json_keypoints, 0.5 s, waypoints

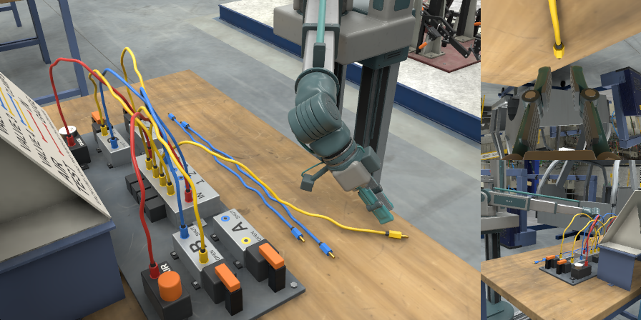R 477 690 62, -42 44 -79, -73 -69 0, 22. Camera 1053 1131 633, -43 -71 -55, -85 53 -3
{"arm": {"points": [527.9, 636.9, 156.5, 492.3, 704.5, 61.7, 462.1, 675.9, 61.8]}}

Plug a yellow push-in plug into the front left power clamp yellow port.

{"arm": {"points": [533.6, 628.2, 84.4, 481.8, 717.8, 20.2, 450.8, 690.1, 20.0]}}
